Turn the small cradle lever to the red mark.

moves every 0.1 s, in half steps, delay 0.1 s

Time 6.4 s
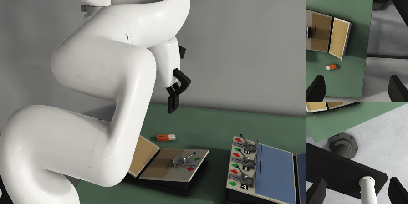C526 R503625501499600506583504444089e469590401 L469637578501600498401502515089e363590570

hold
R505510512503504500500
R514524533506510500500
R524546559507516498500
R531560578507518498487
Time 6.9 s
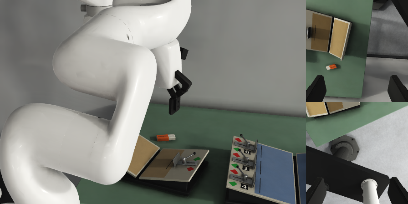C526 R505628505500600509580505441089e469589402 L469637578501600498401502515089e363590570

R534568586510518498500
R537570589510520498476
R536572588513520498500
R536574591513520498484
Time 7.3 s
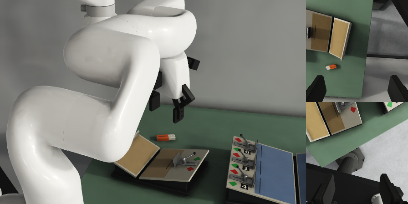C526 R511641522502599513572507431063e470588413 L469637578501600498401502515089e363590570

R537576586513520498500
R537574586511520496483
R536578585511520496500
R535580582511520496482
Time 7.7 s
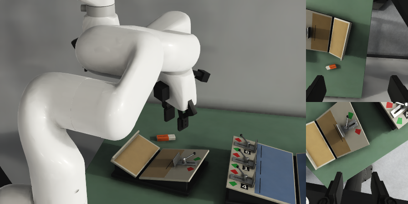C526 R518655539506598519563511423039e471588427 L469637578501600498401502515089e363590570

R534584578513520498500
R531586575514520496500
R527584564513520498500
R520576548510518498500
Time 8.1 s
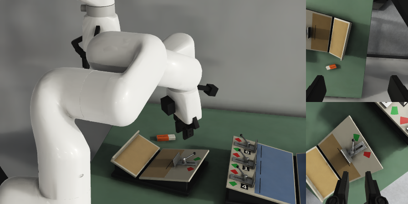C526 R525672553510596525552516416025e472592443 L469637578501600498401502515089e363590570

R515548529508512496500
R507524514505506497500
hold
hold
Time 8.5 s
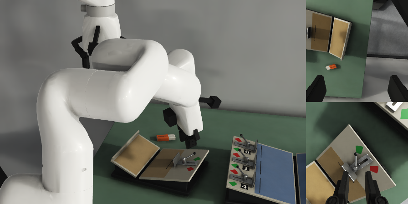C526 R527680558513595527546518413025e473595451 L469637578501600498401502515089e363590570

hold
R510522513
R521546525e504522542
R526564528500498500500
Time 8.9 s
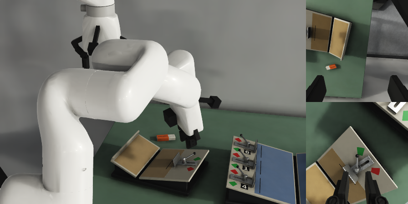C526 R528682560514595528546519413025e473595451 L469637578501600498401502515089e363590570

R523552525
R517536520
R508536512
R503520505
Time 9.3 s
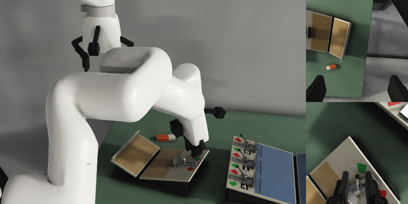C526 R532693564513595528547519414025e475601460 L469637578501600498401502515089e363590570

hold
hold
hold
hold
R500500500500500500475
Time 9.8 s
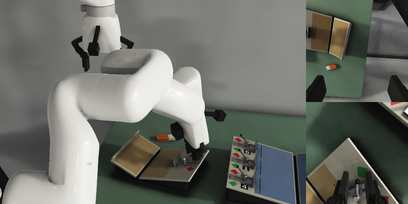C526 R532694565513595528547519414025e475602461 L469637578501600498401502515089e363590570

hold
hold
hold
hold
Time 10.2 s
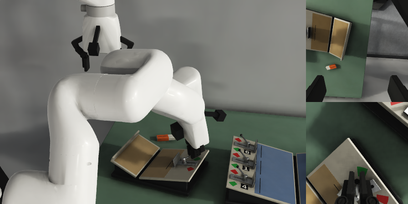C526 R532694565513595528547519414007e475602461 L469637578501600498401502515089e363590570

hold
R500500497502504501500
R501500496502512504500
R502500491502522507500
R502498488502528510500
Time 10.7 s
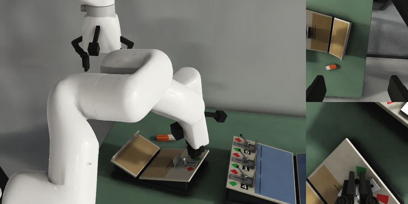C526 R533694564513595529542521412007e475602461 L469637578501600498401502515089e363590570

R503498487504532511500
R500498487504534511500
R500500487505532510500
R500500487505534510500
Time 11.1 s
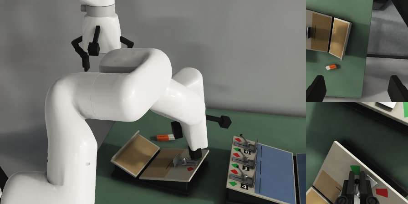C526 R533694562513595528521525405007e475601460 L469637578501600498401502515089e363590570

R499500486504534511500
R498500487502534510500
R498500487502534510500
R496500489504534511500
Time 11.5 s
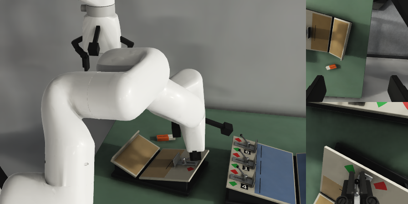C526 R533694560514595528497529404007e473600459 L469637578501600498401502515089e363590570

R496500489504534511500
R495500488504536511500
R495500488505536510500
R493502489505536512500
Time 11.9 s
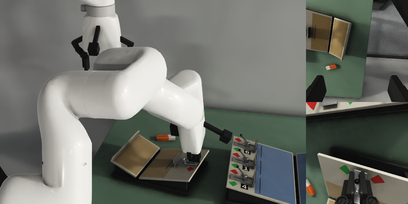C526 R532693557513595528472531409007e472599458 L469637578501600498401502515089e363590570

R493502489505536512500
R492502491504536511500
R492502491504538511500
R492502491505538512500
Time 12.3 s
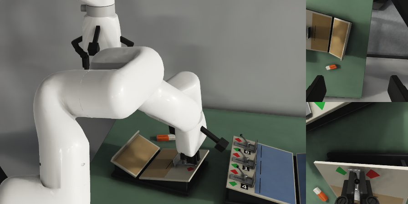C526 R531694556514595528448531420007e470598456 L469637578501600498401502515089e363590570

R491502492505540512500
R491502492505540512500
R491502492505540512500
R488502493504540514500e486498498
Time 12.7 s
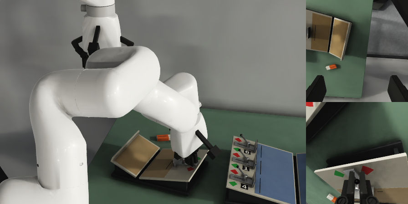C526 R529694554514595529427529438007e469597456 L469637578501600498401502515089e363590570

R486502491504540514500e484500500
R486502491502538513500
R485504493504534511500
R487504494502528510500
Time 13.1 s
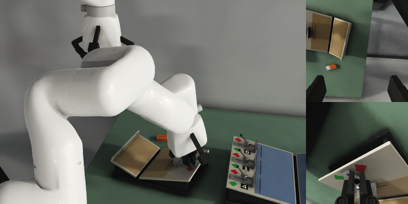C526 R528694553514595529411525461007e466597455 L469637578501600498401502515089e363590570

R487504494501520508500
hold
hold
hold
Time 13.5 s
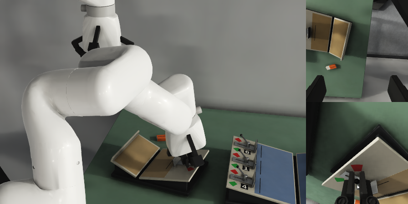C526 R527694553514595529406522473007e465597455 L469637578501600498401502515089e363590570

R491502495499500502518
hold
hold
R503498503
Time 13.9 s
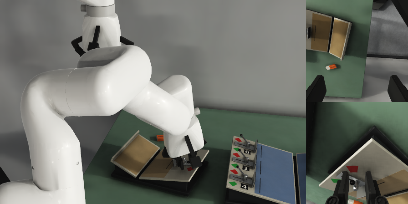C526 R526694552514595528406521473025e465597455 L469637578501600498401502515089e363590570

R500486497
R495462490
R490428481500498500533
R489402473
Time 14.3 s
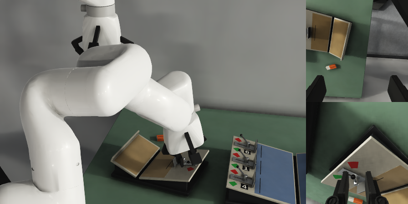C526 R525690551514595528406522473025e465596453 L469637578501600498401502515089e363590570

R485396469499500502540
R487402468499500502540
R491430477499500502533
R496462489
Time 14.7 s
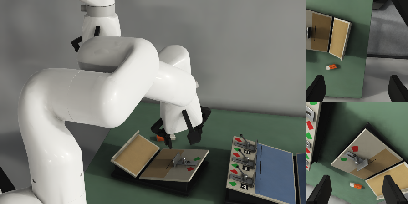C526 R523671546513595529406521473083e468590438 L469637578501600498401502515089e363590570

hold
hold
R500500500
hold
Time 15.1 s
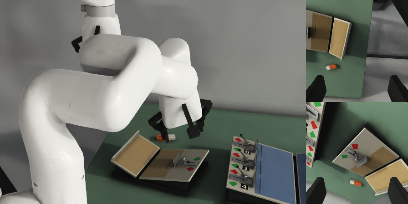C526 R523668545513595528406521473089e469589434 L469637578501600498401502515089e363590570

hold
hold
hold
hold
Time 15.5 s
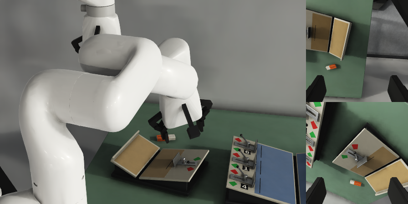C526 R523668545513595528406521473089e469589434 L469637578501600498401502515089e363590570

hold
hold
hold
hold
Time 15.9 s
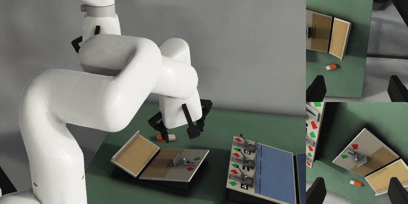C526 R523668545513595528406521473089e469589434 L469637578501600498401502515089e363590570

done
